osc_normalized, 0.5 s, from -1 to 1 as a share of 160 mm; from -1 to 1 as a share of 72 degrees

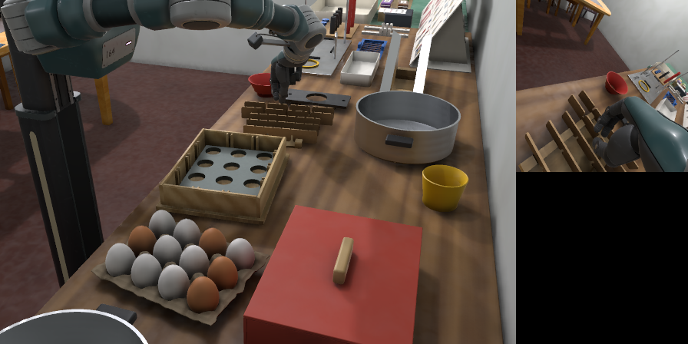R 434 185 84, -1 0 -100, -51 86 1, 7, tips 16 37 122, 23 59 124, 6 59 124, -10 40 64, -21 39 58. Base. Camera 747 -964 566, -27 82 -50, 95 31 0

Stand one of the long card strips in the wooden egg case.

[0.026, 0.208, -0.108, -0.004, 0.005, -0.304, 0.58, 0.000, 0.000, 0.000, 0.000, 0.000, 0.000, 0.000, 0.000, 0.000, 0.000, 0.000, 0.000, 0.000, 0.000, 0.000, 0.000, 0.000, 0.000]
